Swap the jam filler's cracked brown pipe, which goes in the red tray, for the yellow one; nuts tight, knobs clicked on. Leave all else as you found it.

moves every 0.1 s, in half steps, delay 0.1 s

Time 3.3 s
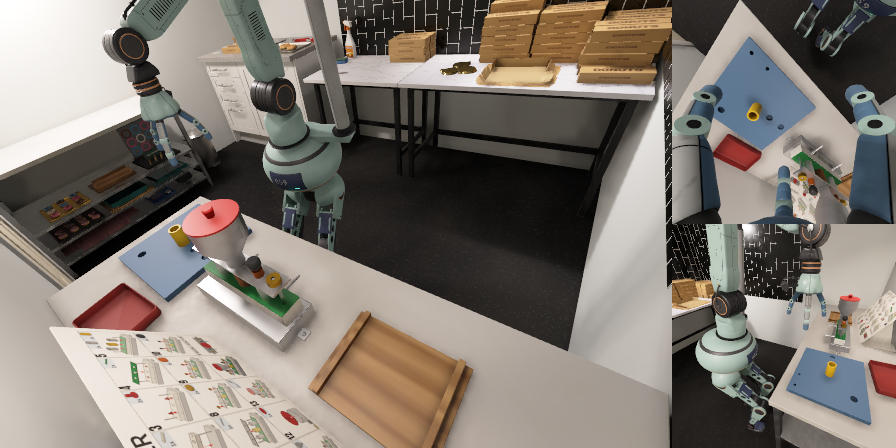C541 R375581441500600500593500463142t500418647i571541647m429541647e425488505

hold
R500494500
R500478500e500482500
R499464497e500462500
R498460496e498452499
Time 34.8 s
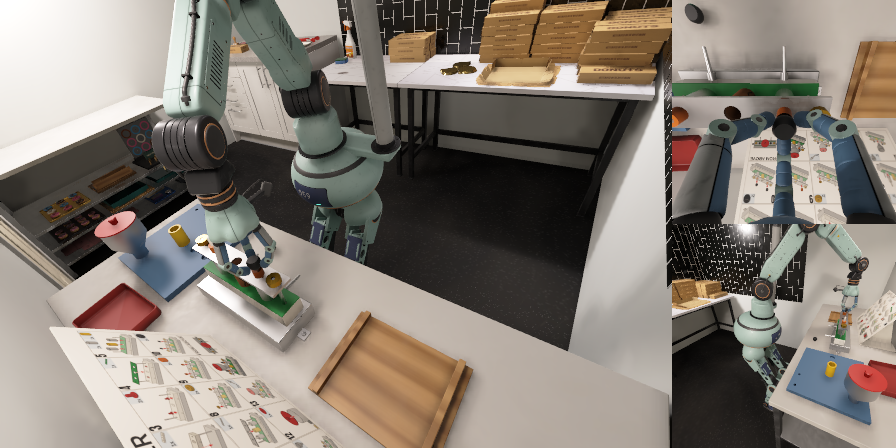C541 R441604345500600500540500409025t500479647i518511647m483510647e451498419

Rt500518490i476486485m524487484
Rt500525486i470483478m530483477
Rm529484479
Rt500522488
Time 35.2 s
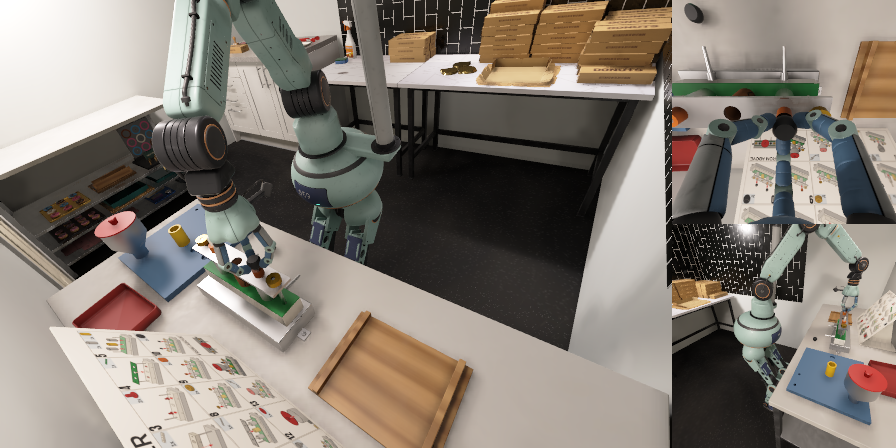C541 R441604345500600500540500409020t500482645i517510646m485507645e451498419

Rm528486481
Ri471482479
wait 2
R501494503
R501486503
R500482500
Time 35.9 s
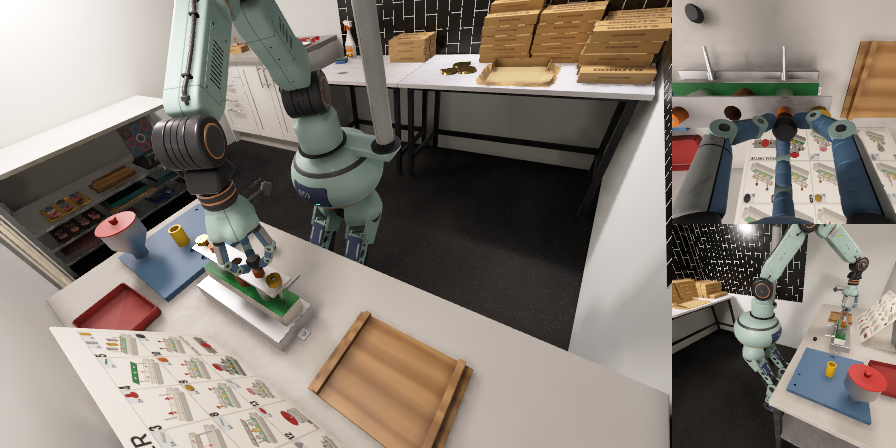C541 R441603345500600500540500409020t500482645i517510646m485507645e451498420

R500480500
R502482501
R502482501m528487481
R500478500
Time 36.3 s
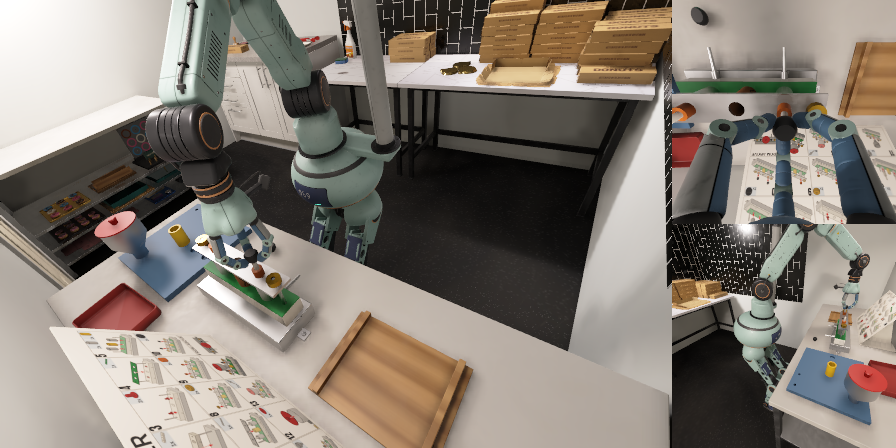C541 R441599345500600500540500409020t500482645i517510646m486507645e451496421

R500470500
R504452505
R512442511
R532478532500498500500
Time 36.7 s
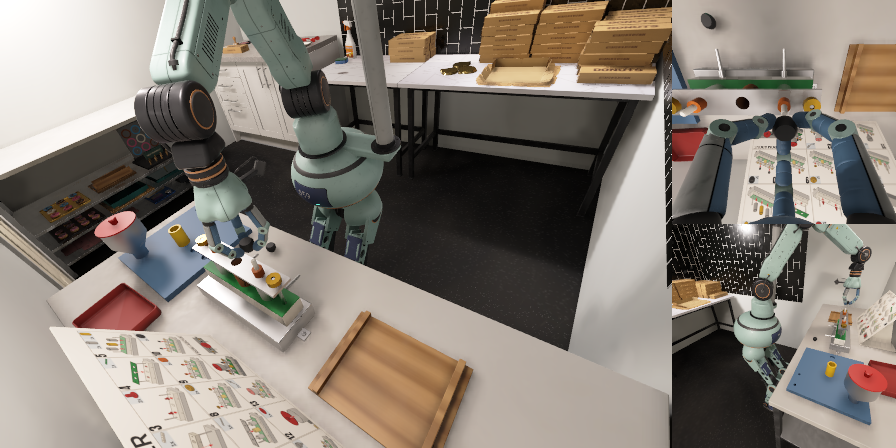C541 R442591346500600500540500409020t500482645i517509646m486508645e451494424

R553524552500494500500
R564548562502492501500
R564554562502494501500
R559558557501494498500m527488481
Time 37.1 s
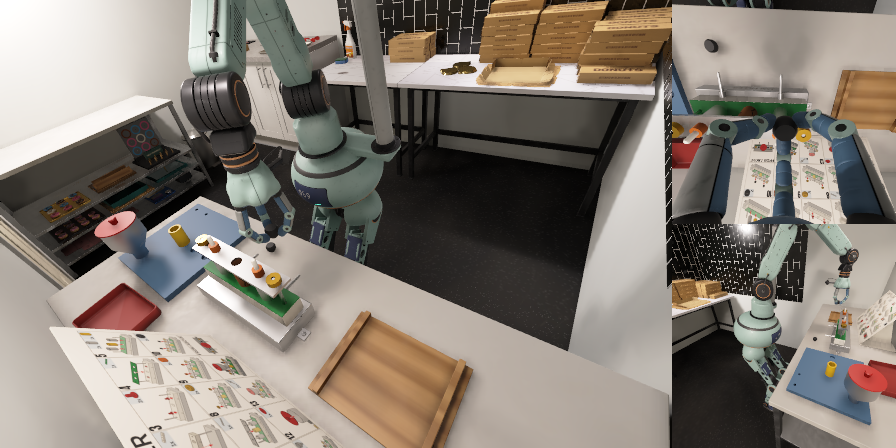C541 R453596357499600500544500410020t500482645i517509646m486508645e455490431

R554566554501492498500
R544576544
R536588534
R522596522500498500500i469484478m527487482
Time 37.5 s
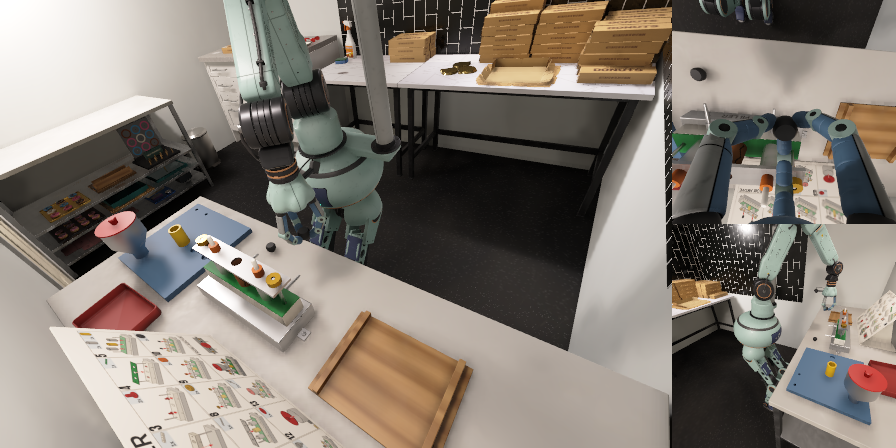C541 R464612368500600500548500412020t500482645i518509646m486508645e458489431

R510596510
R503598506
R501590503
R502576501
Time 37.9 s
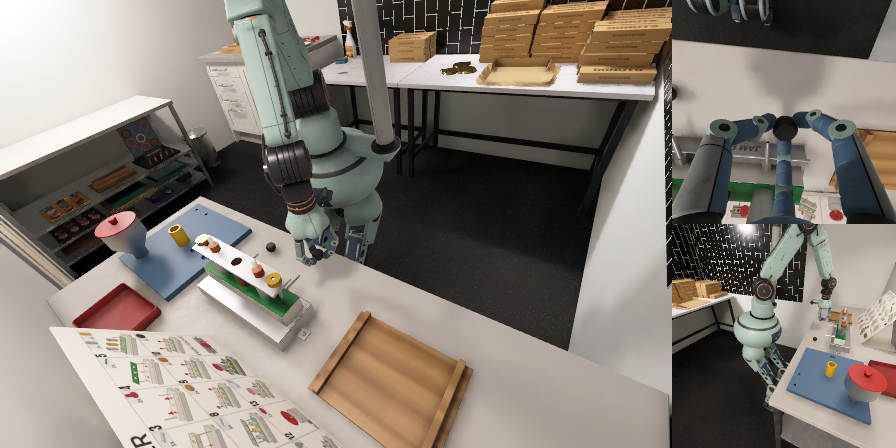C541 R466633370499600500548501412020t500482645i517510646m486508645e459497419

R500556500
R499538502
R499526502t500516492i476487485m521490488
R500514500t500506498i491495496m508496497
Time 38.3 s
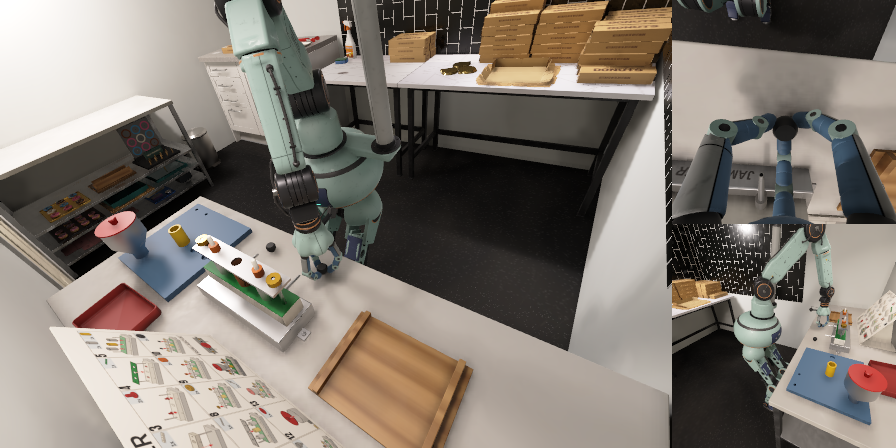C541 R466644370499600500548500412020t500482645i517510646m486508645e459505410

Rt500499500i501500500m499500500
Rt500497500i502501500m498501500
Rt500495500i504502500m496502500
Rt500492500i506504500m492505500
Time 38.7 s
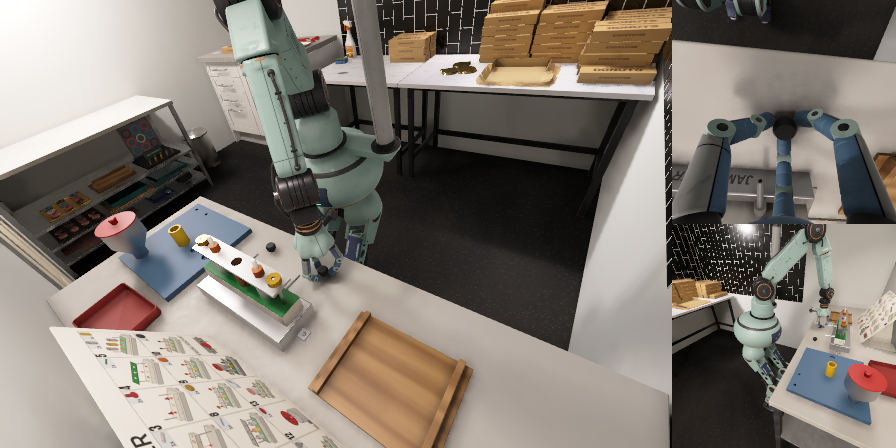C541 R466646370499600500548500412026t500479645i520511646m483510646e459506409

Rt500492501m492505500
Rt500495501m494504501
hold
hold
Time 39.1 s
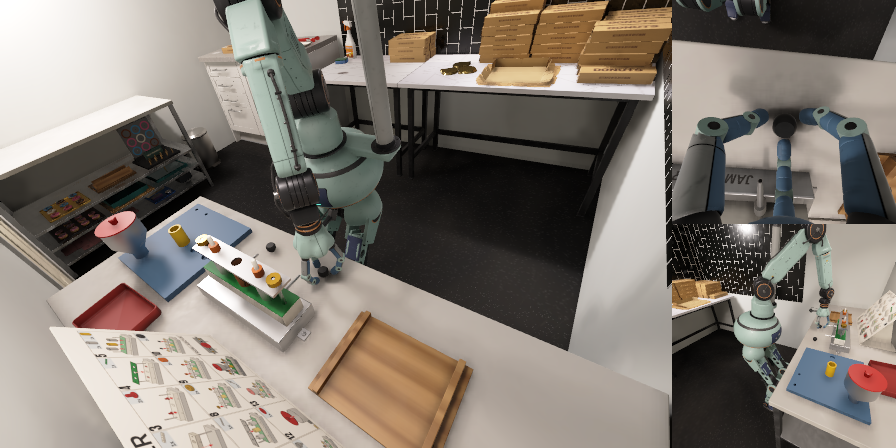C541 R466645370499600500548500412041t500471646i525514646m476514646e459506409

R500484500
R500464500
R500438500
R498420499
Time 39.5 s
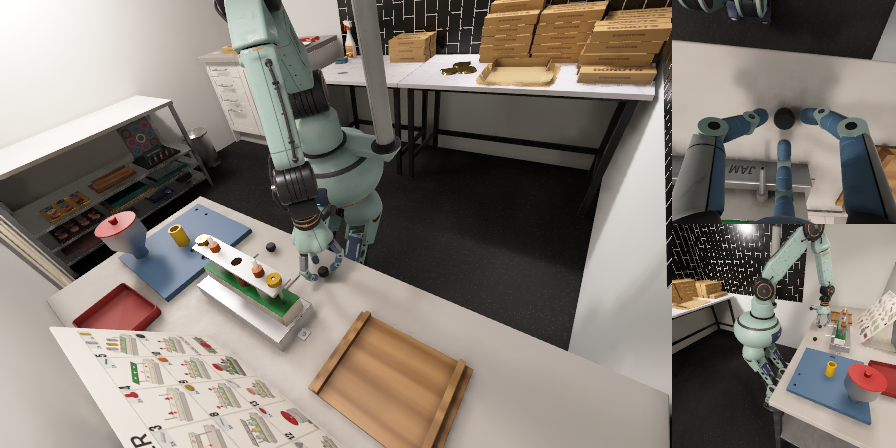C541 R466640370499600500548500412042t500471646i525515646m475515647e459503411

R498402499
R498396496
R493394489
R481398480
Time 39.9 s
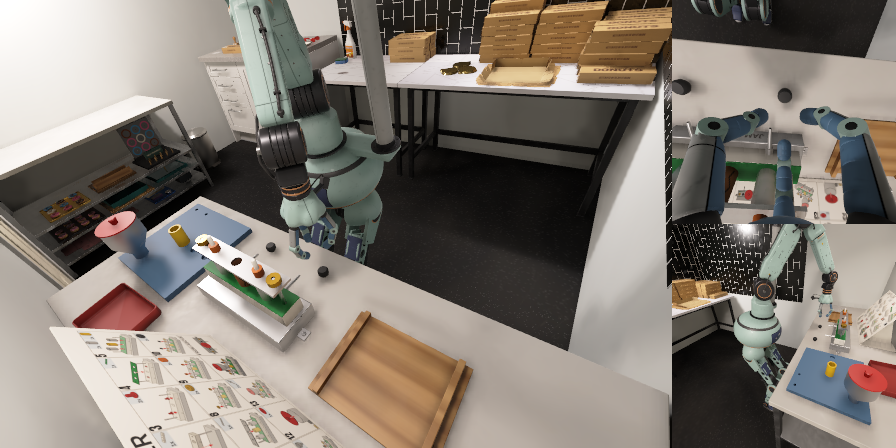C541 R465618370500600500548500412042t500471646i525515646m475515647e459493425

R465408464501492498500
R450418450501482498500t500505500i496498500m504497500
R440432440500478500500
R434446434500478500500
